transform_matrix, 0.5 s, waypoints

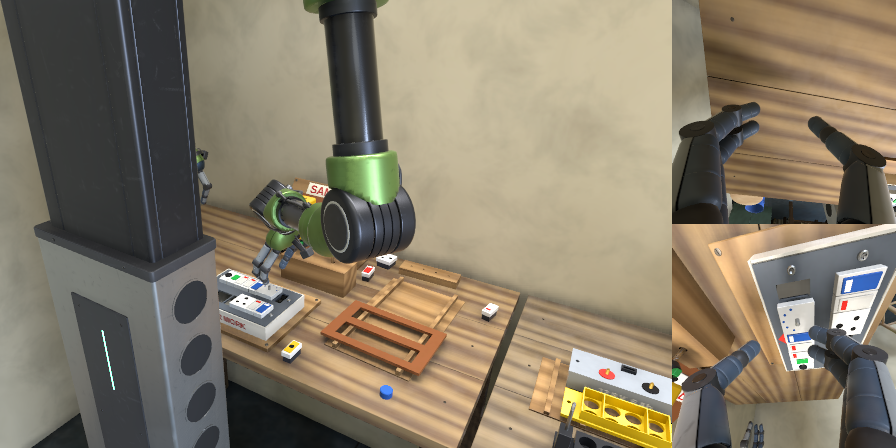R 273 26 103, 5 33 -94, -100 9 -3, 53, tips 0 -35 145, 12 35 147, -12 34 147. L 471 469 123, 0 0 -100, 9 -100 0, 53, tips 0 36 146, 12 -34 146, -12 -35 147. Base. Camera -527 -574 676, 80 44 -41, 49 -87 3
right matrix: -0.077 -0.996 0.054 0.273 -0.939 0.091 0.332 0.026 -0.335 -0.025 -0.942 0.103; gripper: 0.053; thumb: 0.000 -0.035 0.145; index: 0.012 0.035 0.147; middle: -0.012 0.034 0.147
left matrix: 0.996 0.090 0.000 0.471 0.090 -0.996 0.000 0.469 0.000 0.000 -1.000 0.123; gripper: 0.053; thumb: 0.000 0.036 0.146; index: 0.012 -0.034 0.146; middle: -0.012 -0.035 0.147
base: 0.000 0.000 0.000

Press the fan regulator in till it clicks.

right matrix: 0.005 -0.982 0.188 0.287 -1.000 -0.005 0.000 0.026 0.001 -0.188 -0.982 0.083
left matrix: 0.996 0.090 0.000 0.471 0.090 -0.996 -0.001 0.470 0.000 0.001 -1.000 0.122; middle: -0.012 -0.036 0.147
